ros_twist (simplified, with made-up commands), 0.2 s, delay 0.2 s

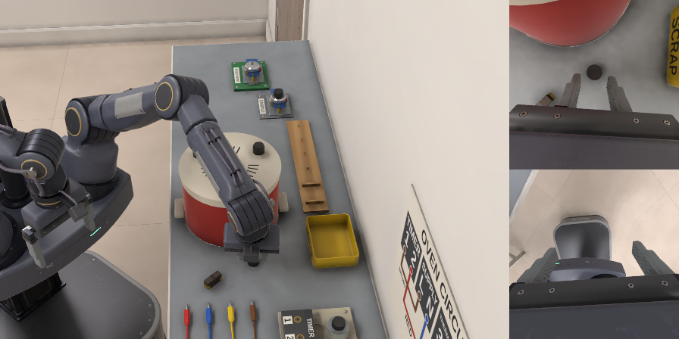R 357 -121 182, 0 0 -100, 0 -100 0, 110. L 584 170 44, -20 28 -94, 81 59 0, 38. Base. Camera 1182 -566 1164, -46 57 -68, 78 63 0

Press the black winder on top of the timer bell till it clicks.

right_twist: {linear: {x: 0.000, y: 0.000, z: 0.000}, angular: {x: 0.00, y: 0.00, z: 0.00}}
right_gripper: {position: 0.110}
left_twist: {linear: {x: -0.007, y: 0.009, z: -0.028}, angular: {x: 0.00, y: 0.00, z: 0.00}}
left_gripper: {position: 0.038}
cmd_vel: {linear: {x: 0.000, y: 0.000}, angular: {z: 0.00}}
